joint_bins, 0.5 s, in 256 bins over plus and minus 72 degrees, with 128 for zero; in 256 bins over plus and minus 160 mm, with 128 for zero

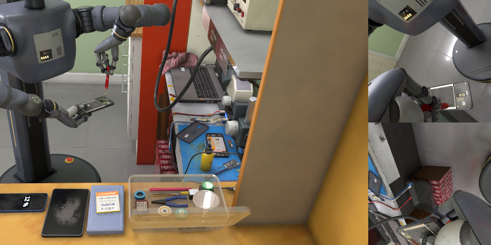R joints 114 55 -143 131 15 5 -134, 396 -48 921, 5 99 9, 21 8 -98, 1, tips 15 37 124, 20 54 125, 3 53 126, -11 49 120, -27 49 109. L joints 104 28 -80 98 130 -90 -86, 418 33 1059, 26 -13 -96, 90 38 19, 0, tips 14 -41 124, 25 -51 126, 6 -49 124, -10 -42 59, -22 -40 53. Torso joints 612. Camera 1371 -853 1711, -47 69 -55, 78 61 10

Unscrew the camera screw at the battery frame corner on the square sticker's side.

134 130 123 129 127 131 129 0 128 128 128 128 128 128 128 128 128 128 128 128 128 128 128 134 126 121 115 135 139 163 0 128 128 128 128 128 128 128 128 128 128 128 128 128 128 128 128
